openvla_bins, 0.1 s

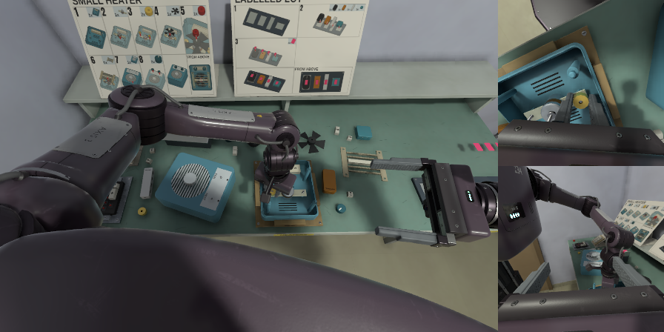R 223 49 365, -96 -6 28, 19 -87 45, 110. L 76 83 712, 1 50 87, -89 -40 24, 26. Base. Camera 703, 0 -50 -86

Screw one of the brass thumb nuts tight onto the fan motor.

128 128 128 128 128 128 255 128 128 128 128 127 128 42 128 128 128
